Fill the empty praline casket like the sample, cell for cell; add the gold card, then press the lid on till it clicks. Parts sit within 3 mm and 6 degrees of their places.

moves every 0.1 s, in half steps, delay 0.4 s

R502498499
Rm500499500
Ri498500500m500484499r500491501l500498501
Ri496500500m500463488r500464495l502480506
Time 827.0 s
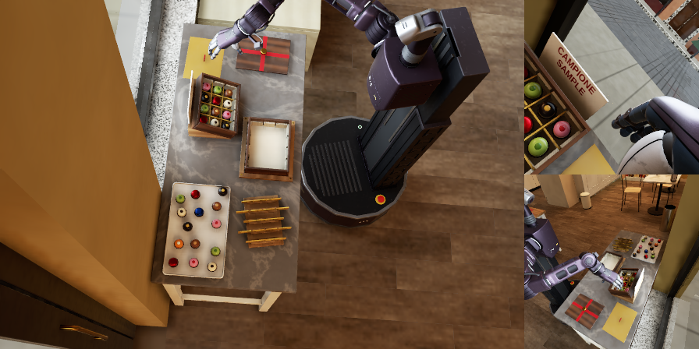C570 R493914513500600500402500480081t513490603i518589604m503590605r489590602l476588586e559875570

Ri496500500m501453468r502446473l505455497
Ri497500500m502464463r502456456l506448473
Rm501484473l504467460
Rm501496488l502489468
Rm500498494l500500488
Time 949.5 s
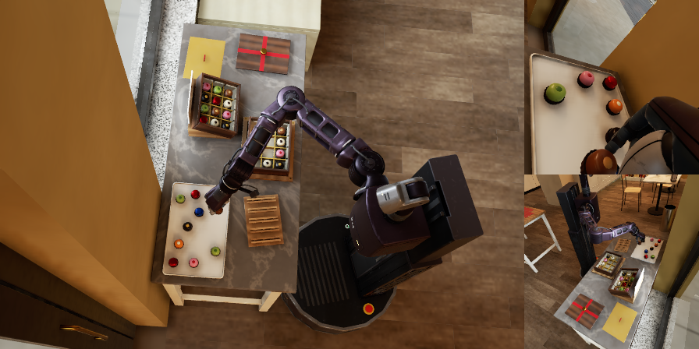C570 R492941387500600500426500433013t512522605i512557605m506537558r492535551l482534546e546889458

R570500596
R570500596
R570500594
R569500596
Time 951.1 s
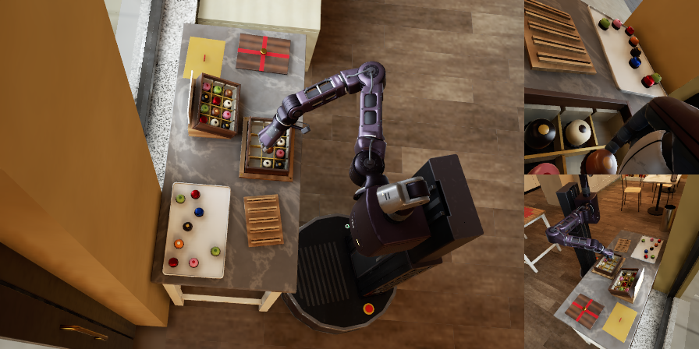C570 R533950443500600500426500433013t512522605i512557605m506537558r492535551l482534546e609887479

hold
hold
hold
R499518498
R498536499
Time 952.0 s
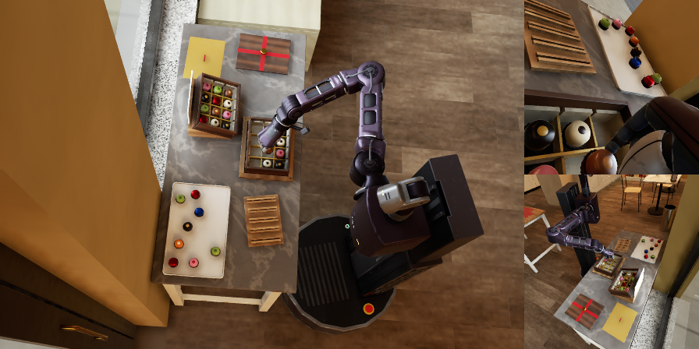C570 R532951443500600500426500433013t512522605i512557605m506537558r492535551l482534546e608887479

Rt500497500i500503500
Rt500497500i500503500
hold
Ri500503500
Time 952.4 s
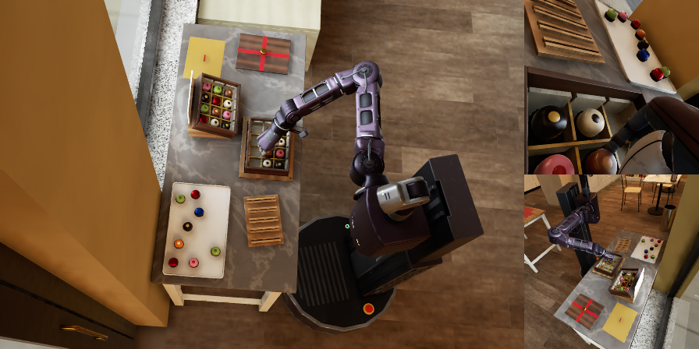C570 R532958443500600500426500433013t512521605i512558605m506537558r492535551l482534546e605887480

Rt500497500
hold
Rt500496500i499504500
hold
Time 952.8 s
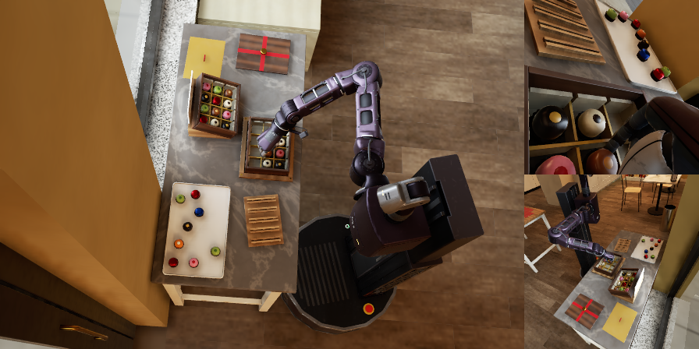C570 R532958443500600500426500433016t513520605i513559605m506537558r492535551l482534546e605887480

Rt499496500
Ri499504501
Rt499495501i499505501
R499498498t499493501i499507501
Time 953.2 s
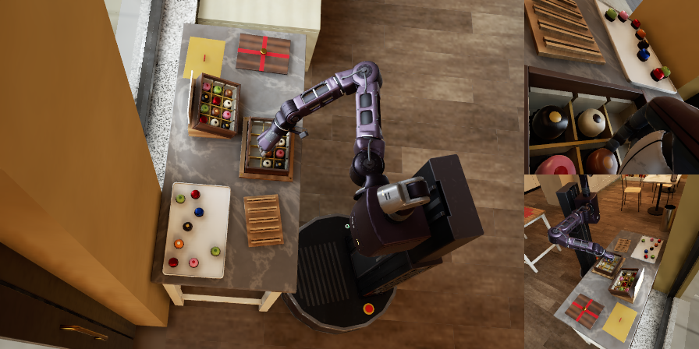C570 R532958443500600500426500433016t513520605i513560605m506537558r492535551l482534546e605887480

R498496499t499492500i499508500
R498492499i499508500
R498488499t499492500i499509500
R499478498t499493500
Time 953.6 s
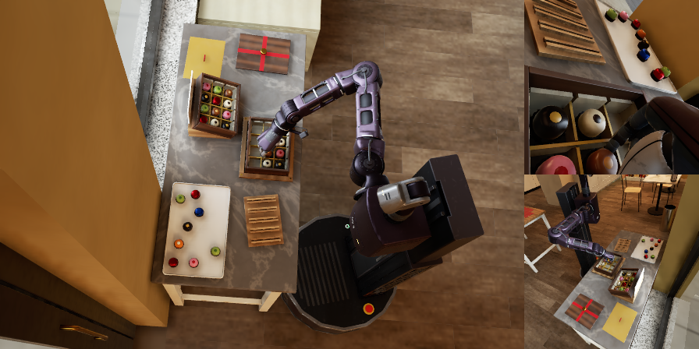C570 R532958443500600500426500433016t513519605i512560605m506537558r492535551l482534546e605887480

R499460498t500497500
R488446489t501506500i502494500m500500504r500499504l500499503
R467438474t501504500i501495500m500500505l500499504
R441452457i501495500
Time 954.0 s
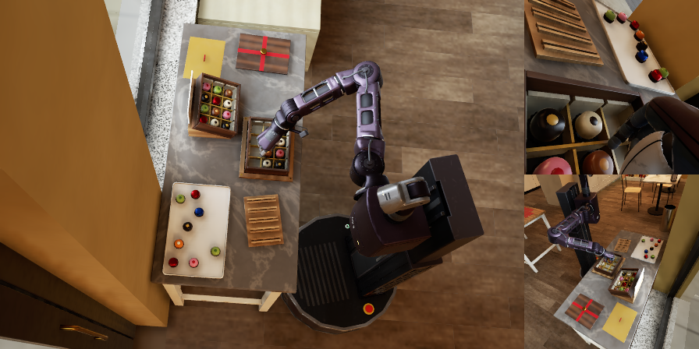C570 R532956443500600500426500433026t512513605i511567605m506537558r492535551l482534546e606887480

R416474444t500505499i500496499m500500501l500500501
R401494434t500501500i500499500m500500501
R395500429t500499500
R395500427
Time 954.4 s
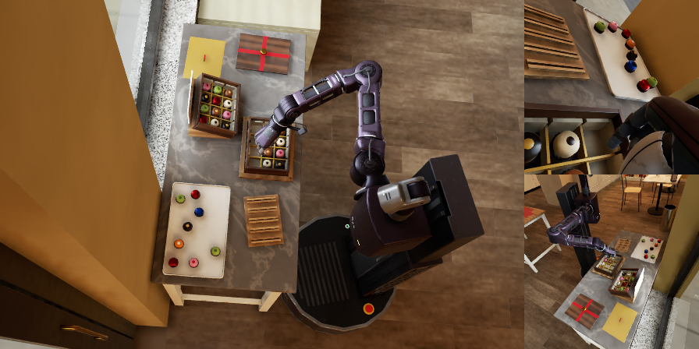C570 R528945440500600500426500433023t513515604i513564605m506537561r492534555l482533549e605887480

R395500429e383506464
R398500430e386500455
R398500430e394500446
R398500430e398500439
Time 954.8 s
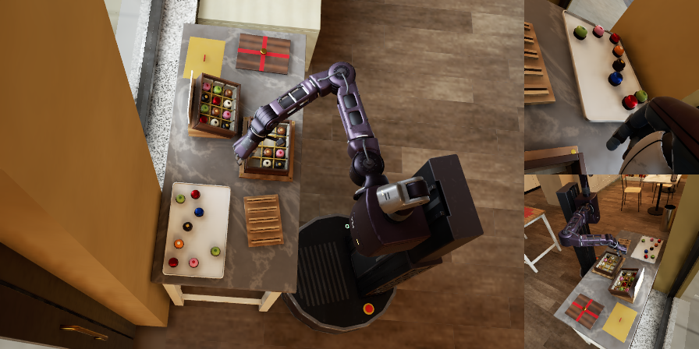C570 R509944428501600500426501433021t513516604i512563605m506537563r492534555l482533550e585888478

R398500430501502502500
R406506438
R422522448
R448538465
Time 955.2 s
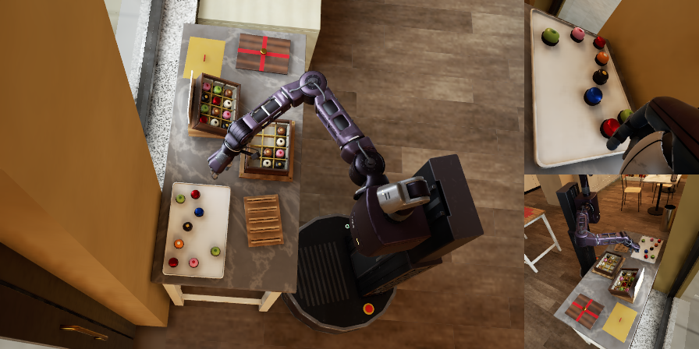C570 R489944415501600500426501433022t513515604i512563605m506537563r492534555l482533550e562889469

R476548482
R494542495
hold
hold
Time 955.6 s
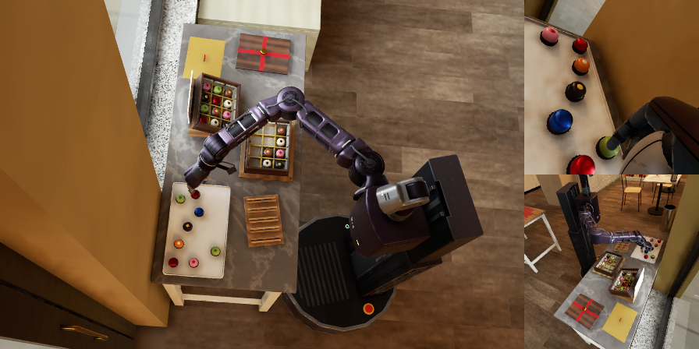C570 R472946403501600500425501433022t513515604i512563605m506537563r492534555l482533550e544890456

hold
hold
hold
hold
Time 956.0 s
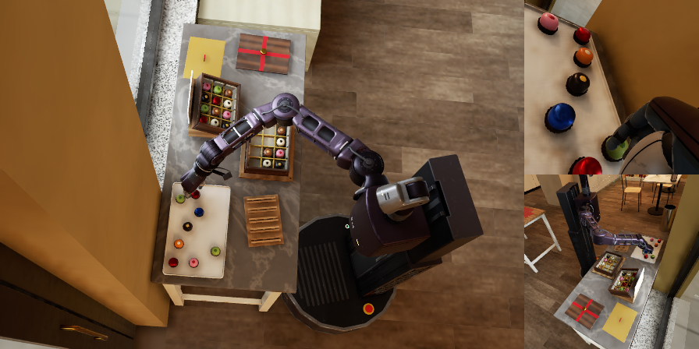C570 R470953402500600500425500433022t513515604i512563605m506537563r492534555l482533550e541894452

R504498501
hold
R504498499
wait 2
R503510497
R503522497t500505500i500495500
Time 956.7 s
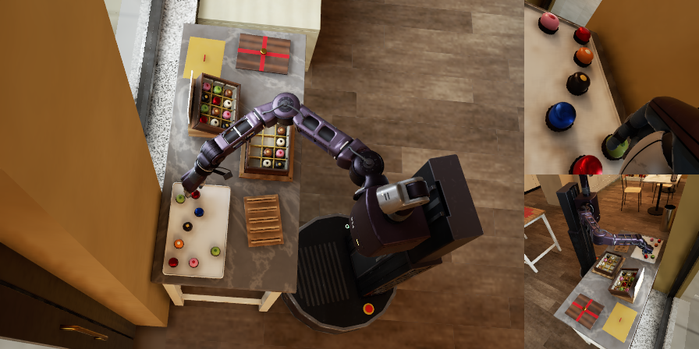C570 R470953403500600500425500433022t513515604i512563605m506537563r492534555l482533550e542894452

R504530499
R502524499i500494500
R502514499t500504500i500494500
Rt500504500i500494500
Rt500502500i500497499m499500499
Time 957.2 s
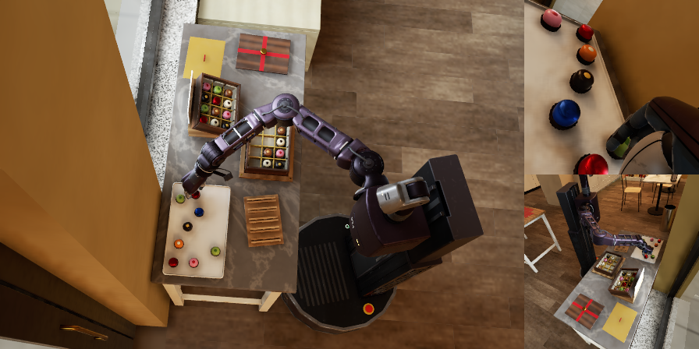C570 R470956402500600500425500433019t513517604i513561606m506537563r492534555l482533550e541894452

Rt500504499i501495498m500500498r500500498l500500499
Rt500506499i501494499m500500497l500500498
Ri501494499r500500497
Rm500500497l500500498
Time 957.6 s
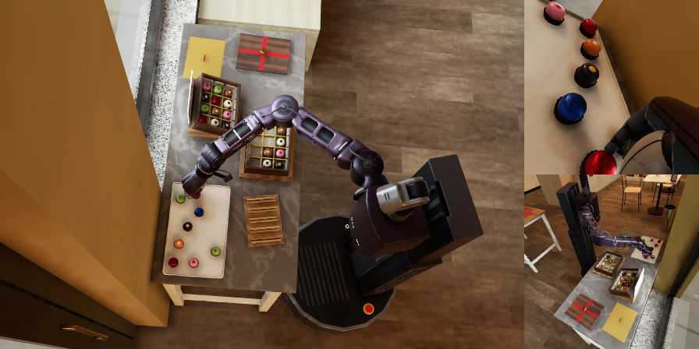C570 R470958402500600500425500433014t513520605i512557606m506537563r492534555l482533550e541896452

hold
hold
R502470499m500500499r499501499
R504440499e508470512
R512418505e515460521
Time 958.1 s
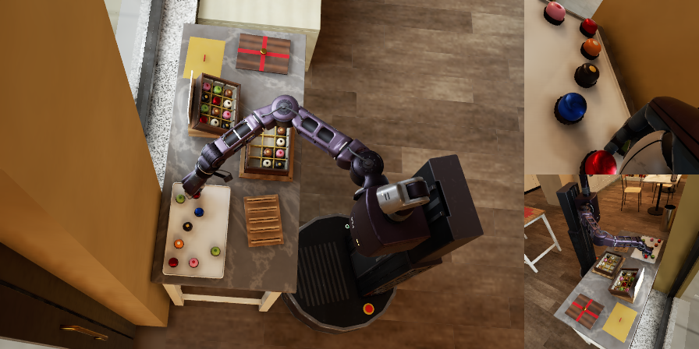C570 R470958402500600500425500433013t512521605i513556606m506537559r492534552l482533547e541896452

R525418515
R551442539
R575472561
R591492575
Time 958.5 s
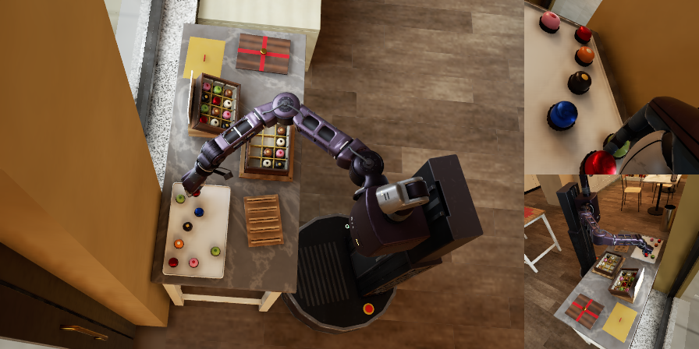C570 R471951403500600500425500434013t512520605i513556606m506537558r491534551l482533547e542894453

R596496576
R595500574
R595500572
R593500574
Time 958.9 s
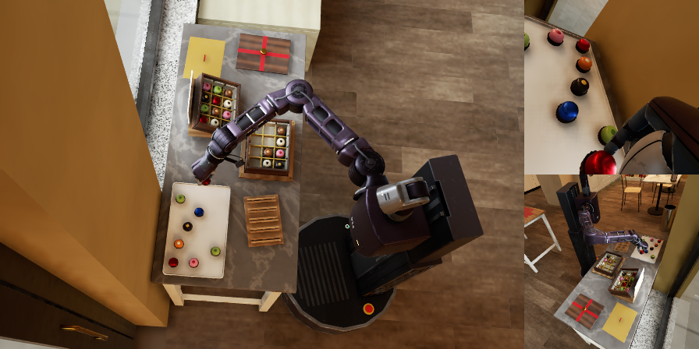C570 R481942411500600500425500434013t512520605i513556606m506537558r491534551l482533547e551889462

R596500576
R594500576
R593500574
R593500574
